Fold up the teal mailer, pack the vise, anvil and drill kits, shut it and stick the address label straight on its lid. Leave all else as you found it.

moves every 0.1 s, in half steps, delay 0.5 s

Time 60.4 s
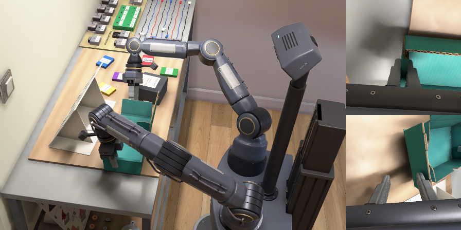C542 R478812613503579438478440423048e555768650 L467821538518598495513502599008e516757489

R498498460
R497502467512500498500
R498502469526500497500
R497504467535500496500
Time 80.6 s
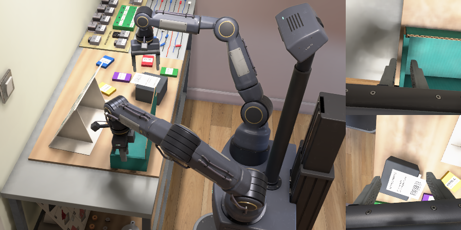C542 R489785636506600493401505487082e564730634 L475815541510599499509500600032e521736485

hold
hold
hold
L501498497
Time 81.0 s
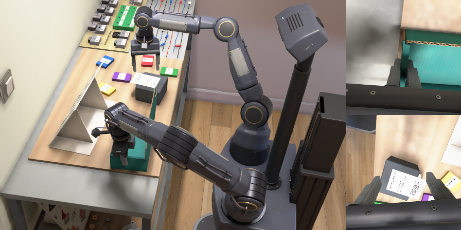C542 R489785636506600493401505487082e564730634 L476821541510599499509500600009e519738486

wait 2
L502498499
hold
L502496499
R502488499e496492500 L502488499e497492499
R502472499e496476500 L502472499e497476499
R502456499e497462499 L502456499e498462501
R502450499e497458499 L502450499e500456500
R502452499e497458499 L502452499e498458501
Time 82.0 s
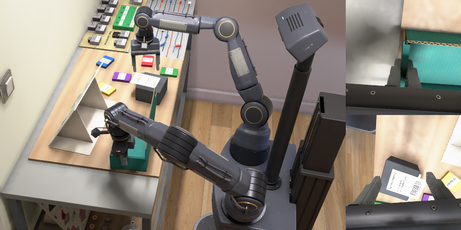C542 R489785636506600493401505487082e564730634 L475821541510599499509500600009e519738485

R501464497e497460502 L502462499e496462500
R502480499e497476502 L502480499502500499500e496478500
hold
hold
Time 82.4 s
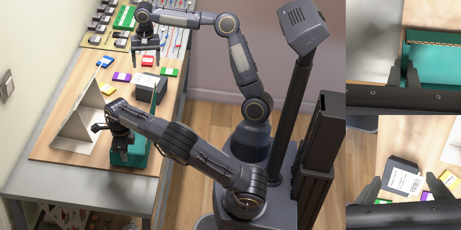C542 R489778636506600493401505487082e564726634 L475814541510599499509501600009e519734485

hold
hold
R523504517500506500490 L529498498500474500500
R545512539501510502500 L556500498500448500500
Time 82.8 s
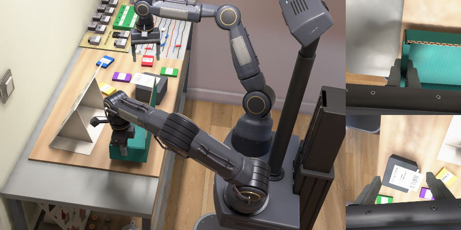C542 R489772636506600493401505487082e564718634 L475808541510599499509500600009e519726485

R557514551499514503500 L572498501501436502500
R554514550499514503500 L568500507502436499500
R551516549498514501500 L566502515502436499500
R551514549498512501500 L563502522502434499500
